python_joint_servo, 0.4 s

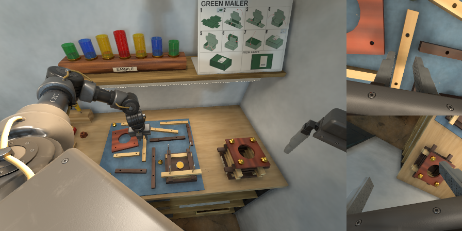R joints 147 19 -126 126 -49 36 -156, 404 -156 468, 0 0 -100, 19 98 0, 110. L joints 76 60 -114 103 -52 -21 -14, 437 447 72, 12 6 -99, 61 -79 3, 31. Torso joints 925. Base. Head 32 46. Camera 119 43 762, 59 37 -72, 53 -85 0
right.servo_j([2.561, 0.339, -2.191, 2.196, -0.847, 0.624, -2.722])
right.gripper.move(0.110)
left.servo_j([1.332, 1.053, -1.993, 1.796, -0.915, -0.374, -0.240])
left.gripper.move(0.031)
torso.move(0.925)
base.move(0.000, 0.000, 0.000)
head.move(0.555, 0.800)

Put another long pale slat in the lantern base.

right.servo_j([2.560, 0.339, -2.191, 2.195, -0.847, 0.624, -2.722])
left.servo_j([1.326, 1.045, -1.993, 1.776, -0.916, -0.343, -0.248])
